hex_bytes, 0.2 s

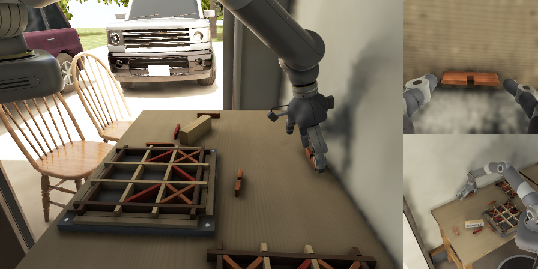R 302 362 610, 26 97 0, 7 -1 100, 102, tips 0 -64 176, 30 123 158, 0 61 178, -30 123 158. Base. Camera 396, -1 44 90, 100 3 0

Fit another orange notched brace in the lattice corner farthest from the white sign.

80C7FE84280080080060A80083C8018008008008007BC801800800800800800800
